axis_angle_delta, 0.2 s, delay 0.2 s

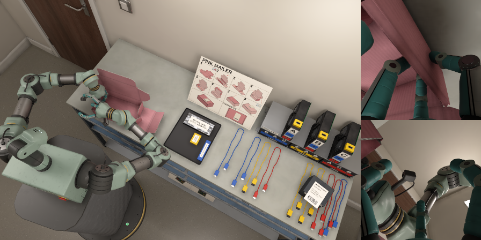R 421 99 160, 9 99 -12, -50 15 86, 101, tips 0 -58 147, 51 29 147, -50 29 147. L 524 81 40, -1 -5 -100, 6 100 -5, 6, tips 0 23 144, 5 -2 146, -5 -2 146. Base. Camera -84 -607 1492, 39 13 -91, 30 -95 0

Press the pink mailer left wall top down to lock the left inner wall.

right position: 0.3 1.2 -0.8; rotation: -0.66 -0.18 -0.73 0.2; thumb: 0.0 -0.1 0.0; index: 0.0 0.0 0.0; middle: 0.0 0.1 0.0
left position: 0.0 0.0 0.0; rotation: 0.87 0.27 0.41 0.1; gripper: 2.6; thumb: 0.0 -2.0 -1.0; index: -3.1 1.6 -2.9; middle: 3.0 1.6 -2.9
base: 0.0 0.0 0.0
